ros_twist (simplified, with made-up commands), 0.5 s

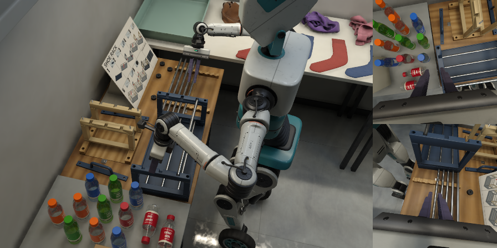R 434 -192 838, -8 53 -85, 99 16 0, 18. L 350 451 970, 20 3 -98, 15 -99 0, 37. Base. Camera -28 1222 2174, 21 -63 -75, -93 -37 4

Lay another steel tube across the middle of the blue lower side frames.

right_twist: {linear: {x: 0.029, y: -0.090, z: -0.100}, angular: {x: -0.01, y: 0.00, z: -0.01}}
right_gripper: {position: 0.018}
left_twist: {linear: {x: 0.000, y: 0.000, z: 0.000}, angular: {x: 0.00, y: 0.00, z: 0.00}}
left_gripper: {position: 0.037}
cmd_vel: {linear: {x: 0.000, y: 0.000}, angular: {z: 0.000}}
